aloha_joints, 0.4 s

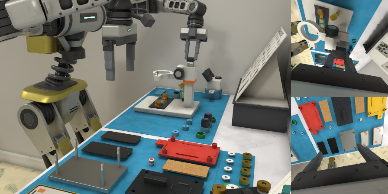R joints 94 68 -77 114 -81 105 -132, 380 -300 1037, 0 0 -100, 0 -100 0, 110. L joints 110 64 -110 99 115 -76 122, 442 266 989, 0 -34 -94, 100 1 0, 29. Torso joints 401. Base. Camera 723 -1021 1211, -34 89 -30, 93 36 1
[1.920, 1.113, -1.922, 1.734, 2.013, -1.322, 2.126, 0.26, 1.640, 1.189, -1.336, 1.995, -1.420, 1.832, -2.312, 1.00, 0.401, 0.000, 0.000, 0.000]

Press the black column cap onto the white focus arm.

[1.899, 1.115, -1.927, 1.738, 2.001, -1.299, 2.121, 0.19, 1.640, 1.189, -1.336, 1.995, -1.420, 1.832, -2.311, 1.00, 0.401, 0.000, 0.000, 0.000]
